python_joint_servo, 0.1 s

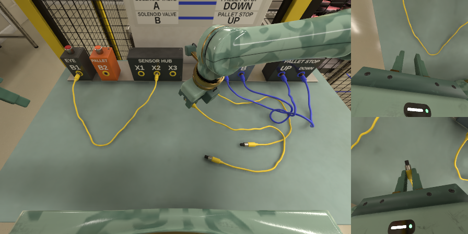R joints 108 29 -102 117 105 -82 74, 447 -52 93, 19 17 -97, 64 -77 -1, 14. L joints 126 92 -100 130 129 -108 58, 386 388 179, 24 -7 -97, -26 -96 0, 28. Torso joints 282. Base. Head 0 57. Camera 159 0 453, 54 0 -84, 0 -100 0
right.servo_j([1.886, 0.507, -1.783, 2.050, 1.838, -1.440, 1.295])
right.gripper.move(0.014)
left.servo_j([2.191, 1.608, -1.745, 2.262, 2.246, -1.892, 1.005])
left.gripper.move(0.028)
torso.move(0.282)
base.move(0.000, 0.000, 0.000)
head.move(-0.001, 0.996)

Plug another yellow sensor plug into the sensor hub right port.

right.servo_j([1.913, 0.323, -1.818, 1.830, 1.853, -1.451, 1.589])
right.gripper.move(0.000)
left.servo_j([2.191, 1.610, -1.746, 2.262, 2.246, -1.890, 1.002])
head.move(-0.002, 0.995)
